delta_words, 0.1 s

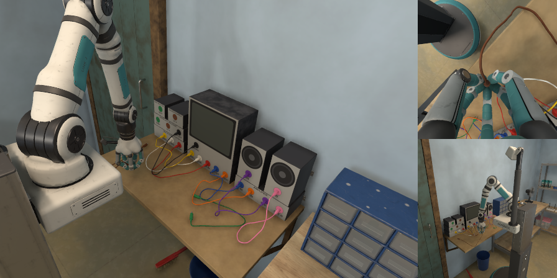R -280 749 895, 0 100 0, 81 0 58, 10, tips 0 -16 144, 14 -5 144, 7 8 145, -8 10 144, -10 -4 145. Base. Camera 853, 4 55 83, 100 -7 0

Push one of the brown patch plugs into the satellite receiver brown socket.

R right 25 down 24 near 9 ccw 9 close 10t504515490i474494483m475476471r505492495l530515471 B500500500
